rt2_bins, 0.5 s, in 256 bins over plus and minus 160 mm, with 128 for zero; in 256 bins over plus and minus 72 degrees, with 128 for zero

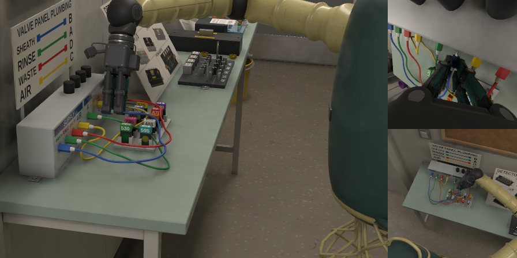R 711 -35 71, -1 44 -90, 0 -90 -44, 13. Camera 295 1387 628, 14 -91 -38, -99 -17 4

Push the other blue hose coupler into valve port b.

0 137 128 130 128 128 128 255
